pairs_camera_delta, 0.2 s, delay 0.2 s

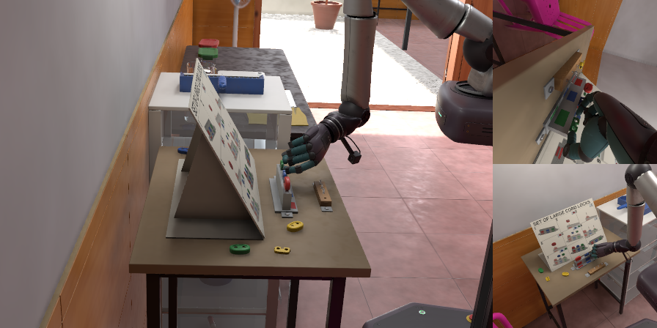R 80 5 1478, -92 36 13, 2 37 -93, 21, tips 17 22 106, 17 71 108, 6 45 64, -10 42 57, -22 41 52. Base. Camera 1373, 4 -93 -37

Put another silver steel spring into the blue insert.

position x=+7 y=-12 z=-4 rotation rx=+0.0 ry=+0.0 rz=+0.1 grip=-1 thumb thumb_x=+0 thumb_y=+1 thumb_z=+0 index index_x=+0 index_y=+0 index_z=+0 middle middle_x=+0 middle_y=+0 middle_z=+6 ring ring_x=+0 ring_y=+0 ring_z=+3 little little_x=+0 little_y=+0 little_z=+2 | base forward=+0 left=+0 turn_left=+0.0
